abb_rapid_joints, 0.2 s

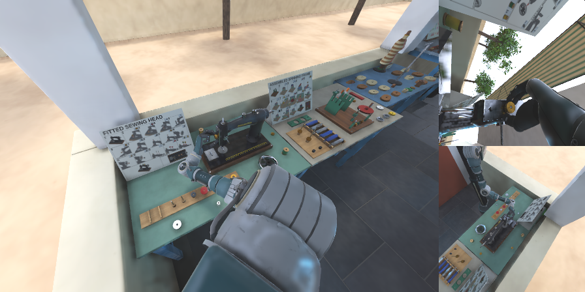R joints 12 21 -9 59 -85 -91 46, 426 -528 185, -51 -86 0, 74 -43 51, 26, tips 15 27 124, 24 67 126, 6 68 126, -10 43 56, -22 42 51. Torso joints 840. Base. Head -57 50. Camera 94 -69 797, 35 -53 -77, -84 -55 0
MoveAbsJ [11.9,21.0,-9.5,59.3,-85.0,-90.9,45.8], vmax, fine, tool0;
g_MoveTo 26.0;
Set_thumb [14.5,26.8,124.5];
Set_index [24.0,67.0,125.7];
Set_middle [5.9,68.4,125.8];
Set_ring [-9.7,43.1,56.4];
Set_little [-21.9,41.9,51.1];
Set_torso [840.1];
Set_base [0.0,0.0,0.0];
Set_head [-56.7,50.1];

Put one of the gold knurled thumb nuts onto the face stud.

MoveAbsJ [7.4,21.6,-5.1,73.5,-71.2,-82.3,12.0], vmax, fine, tool0;
g_MoveTo 33.7;
Set_thumb [14.6,23.1,124.4];
Set_index [24.0,71.9,125.7];
Set_middle [5.9,73.0,124.9];
Set_ring [-9.7,41.5,62.1];
Set_little [-21.4,40.3,55.7];
Set_base [0.1,0.1,0.0];
